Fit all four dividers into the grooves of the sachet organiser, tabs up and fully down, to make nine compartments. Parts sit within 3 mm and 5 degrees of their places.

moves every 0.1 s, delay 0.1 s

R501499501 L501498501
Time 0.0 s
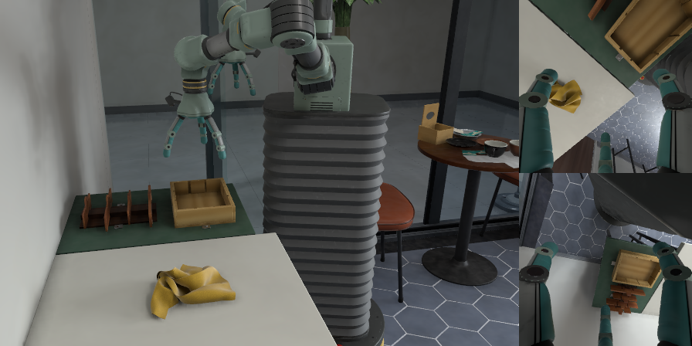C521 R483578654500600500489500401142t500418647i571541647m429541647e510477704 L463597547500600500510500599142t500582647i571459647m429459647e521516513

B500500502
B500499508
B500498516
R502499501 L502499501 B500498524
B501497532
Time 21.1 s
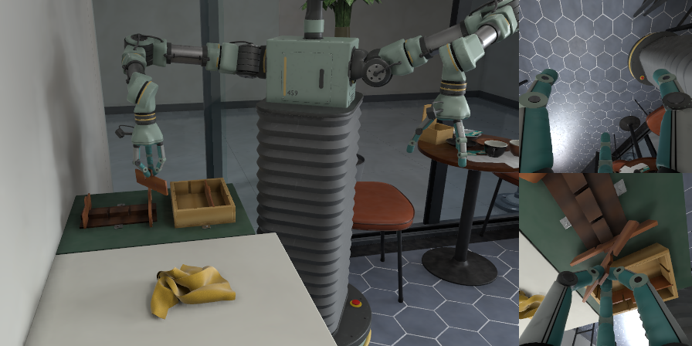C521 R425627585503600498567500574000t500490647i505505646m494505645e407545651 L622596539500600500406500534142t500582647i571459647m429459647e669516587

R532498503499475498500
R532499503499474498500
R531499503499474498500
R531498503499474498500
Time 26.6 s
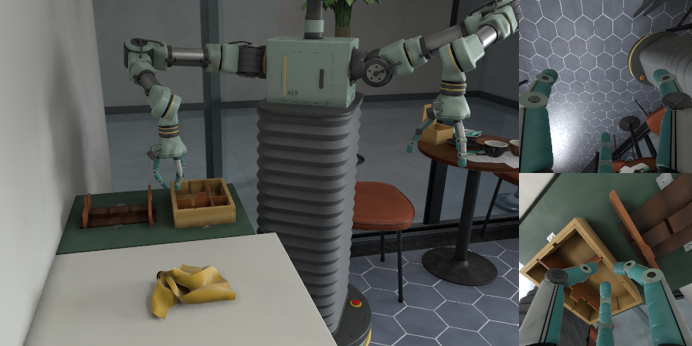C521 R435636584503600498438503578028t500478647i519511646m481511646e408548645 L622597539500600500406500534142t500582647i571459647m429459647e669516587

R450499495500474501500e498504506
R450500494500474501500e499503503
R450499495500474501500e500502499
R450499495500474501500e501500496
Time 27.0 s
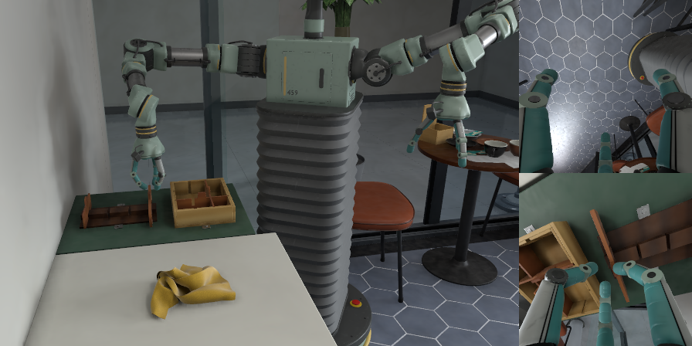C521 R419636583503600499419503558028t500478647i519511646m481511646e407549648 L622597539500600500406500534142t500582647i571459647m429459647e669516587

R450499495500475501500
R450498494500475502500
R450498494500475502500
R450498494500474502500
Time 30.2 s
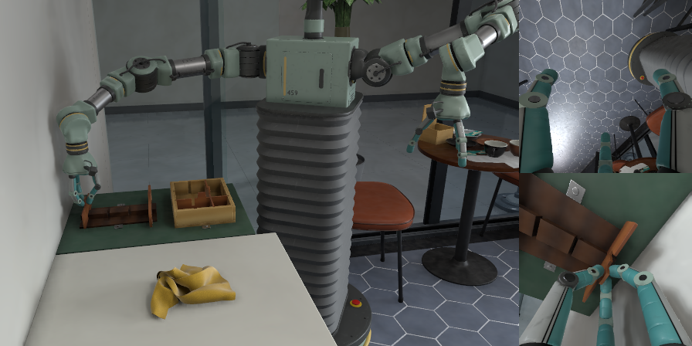C521 R374646577500600500402500480009t500488647i509507647m488507647e412561631 L622597539500600500406500534142t500582647i571459647m429459647e670516587

R501498502t500503499i499498499m502498499
R501490502t500512495i490493493m512493493
R501479502t500519490i481488485m522487486
R501464502t500523485i476484479m524485481
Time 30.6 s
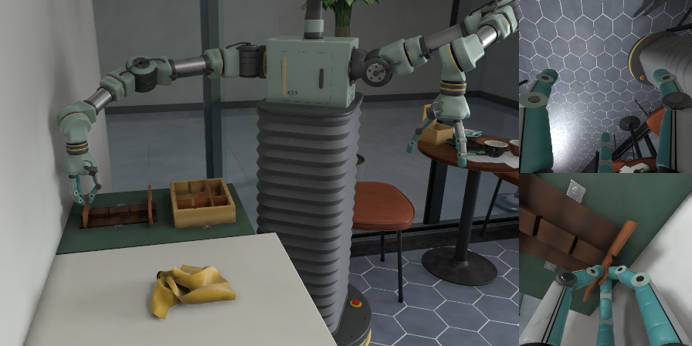C521 R373645578500600500402500480002t500490646i505506645m493506644e412560632 L622597539500600500406500534142t500582647i571459647m429459647e670516587

R502452502500501500500i479484481m520485484
R510450505500507500500t500522486i479484482m521486483
R520456508501514500500t500521487i480484482
R532470512501520500500e492479529
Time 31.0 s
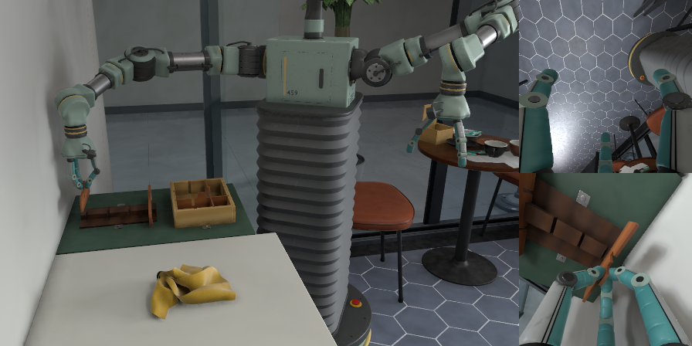C521 R375632578500600500401500483000t500490646i505505645m494506644e410553635 L622597539500600500406500534142t500582647i571459647m429459647e670516587

R539483515502523500500i478485481e492489529
R545492517501525500500e492494528
R547496517502526500500
R548497517501526499500
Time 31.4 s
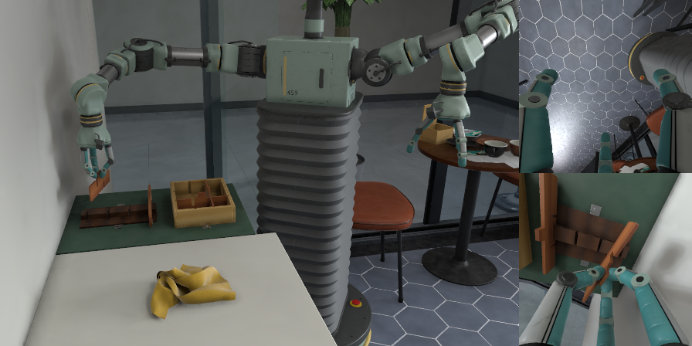C521 R386627582500600501400500507000t500490646i505506645m494506644e408548645 L622596539500600500406500534142t500582647i571459647m429459647e670516587

R548498518502526499500
R548498518501526499500
R548498518501526499500
R548498518501526499500
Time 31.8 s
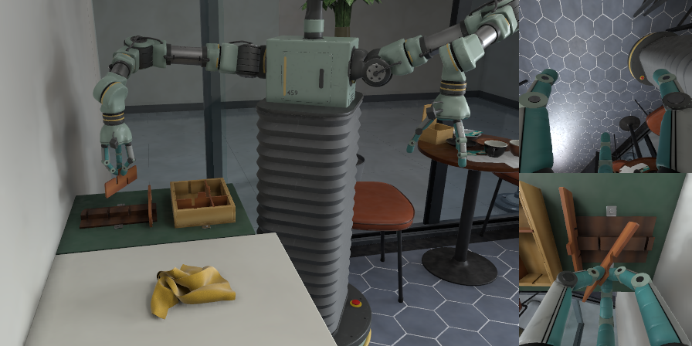C521 R403627588501600503407500538000t500490646i505506645m494506644e406547654 L622597539500600500406500534142t500582647i571459647m429459647e669516587

R547498518501526499500
R547499518502526498500
R547499518502526498500
R548499518501526498500
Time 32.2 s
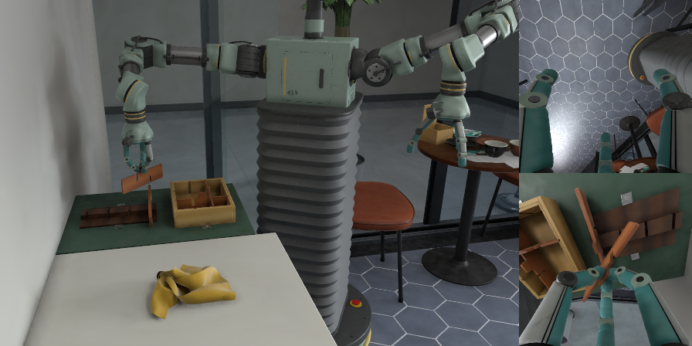C521 R418627593503600504422500562000t500490646i505506645m494506644e406548658 L622597539500600500406500534142t500582647i571459647m429459647e669516587

R548498518501526498500
R547498518501527498500
R547498518501527498500
R547498518501526498500
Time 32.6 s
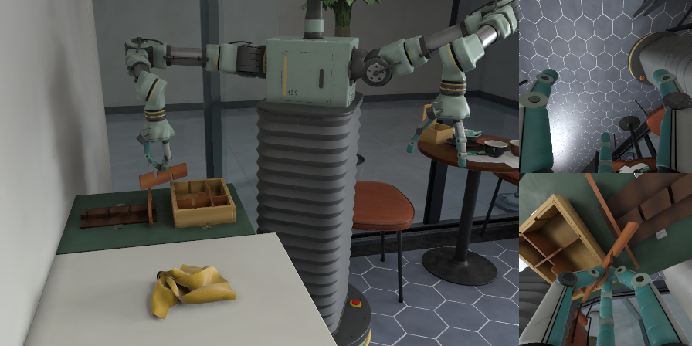C521 R433626597505600503442500582000t500490646i505506645m494506644e405549659 L622597539500600500406500534142t500582647i571459647m429459647e669516587

R547498518501526498500e501501494
R547499518501526498500
R545500517501525498500
R538507514501520499500
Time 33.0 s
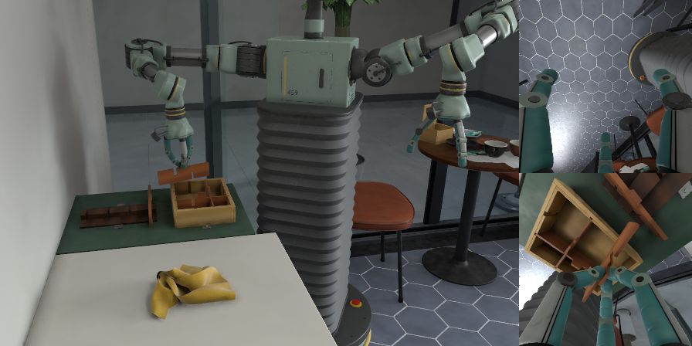C521 R448626602508600502467500594000t500490646i505506645m494506644e405550658 L622597539500600500406500534142t500582647i571459647m429459647e669516587

R529513511500515499500
R517514507
R508511504500504499500
hold
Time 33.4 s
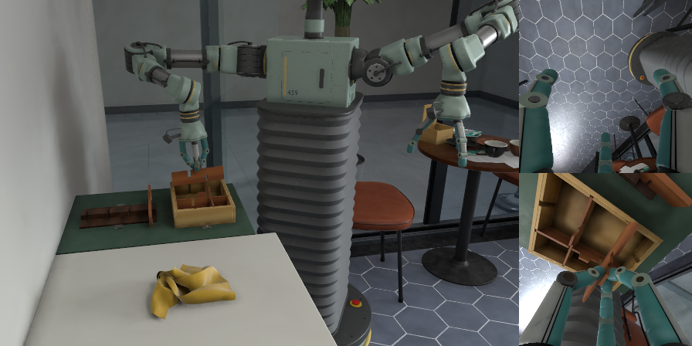C521 R455630605508600501479500598000t500490646i505506645m494506644e406552655 L622597539500600500406500534142t500582647i571459647m429459647e669516587

hold
hold
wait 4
R499500502
hold
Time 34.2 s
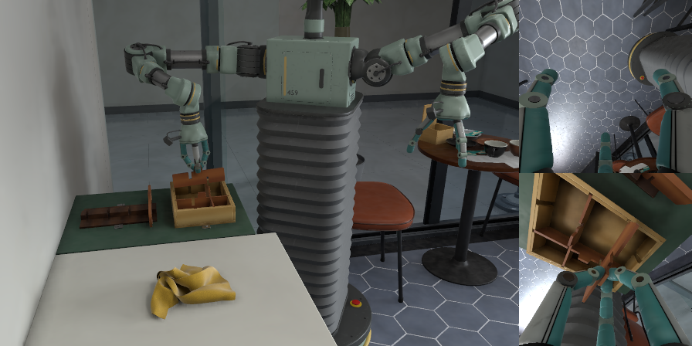C521 R455631605509600502480500598000t500490646i505506645m494506644e406553655 L622597539500600500406500534142t500582647i571459647m429459647e669516587

hold
R500499501
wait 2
R500500501499500499500
R499502501497500498500
R499503501
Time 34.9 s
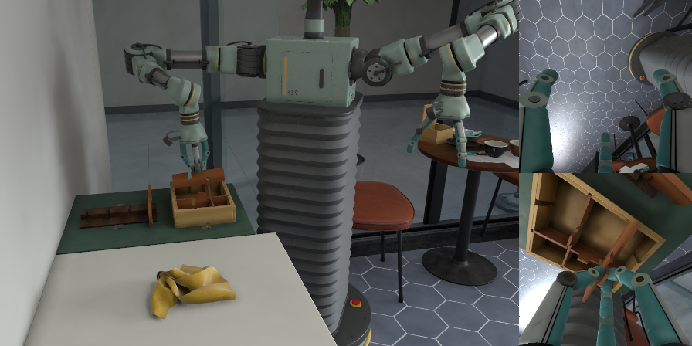C521 R455631605509600501479501598000t500490646i505506645m494506644e405553656 L622597539500600500406500534142t500582647i571459647m429459647e669516587

R499505501
R500507501
R500510501
R500510501500500501500
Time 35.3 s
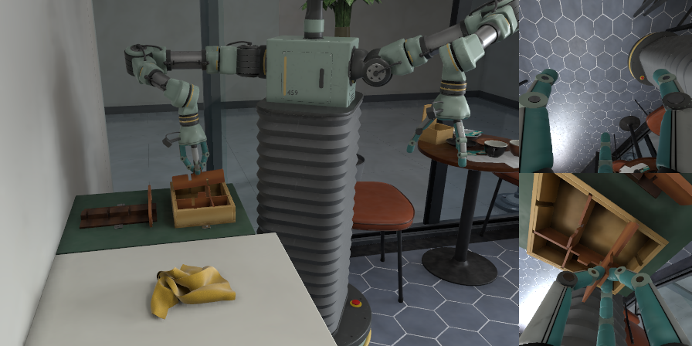C521 R455633605511599499479503598000t500490646i505506645m494506644e405555657 L622597539500600500406500534142t500582647i571459647m429459647e669516587

R500509501499500502500
R501508501499500504500
R502509501498500506500
R504513502499500506500
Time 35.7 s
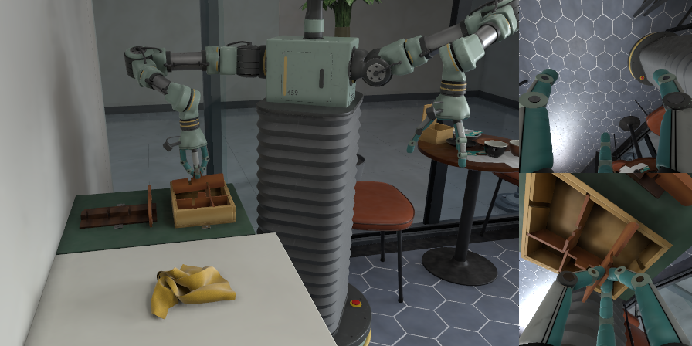C521 R455637605508600499479503598000t500490646i505506645m494506644e406556655 L622597539500600500406500534142t500582647i571459647m429459647e669516587

R504517502499500506500
R503520502
R502521501
R501518501499500501500
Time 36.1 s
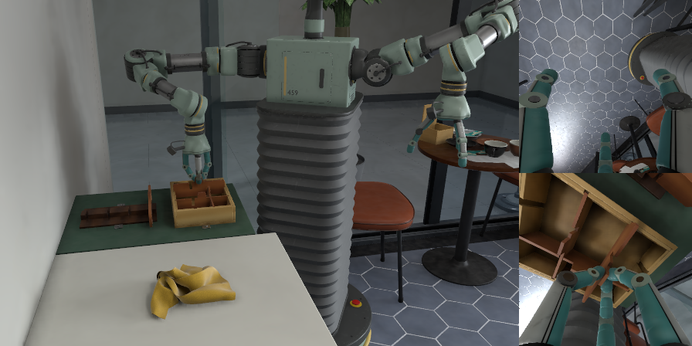C521 R456642605502600498479503598000t500490646i505506645m494506644e406559651 L622597539500600500406500534142t500582647i571459647m429459647e669516587

R500514501
R500508501
hold
R500501501
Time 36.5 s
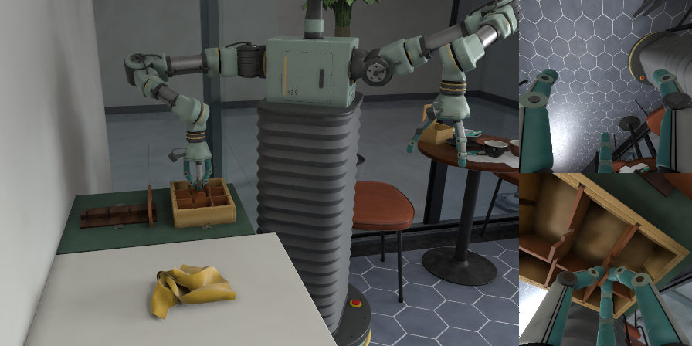C521 R456646605502600497479503598000t500491646i505506645m494506644e406561650 L622597539500600500406500534142t500582647i571459647m429459647e669516587

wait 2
R500500501t500511495i488492492m511492493
R500499501t500499500i499500500m501500500
Rt500498500i501501500m499501500
R500497501t500498500i502501500m498501500
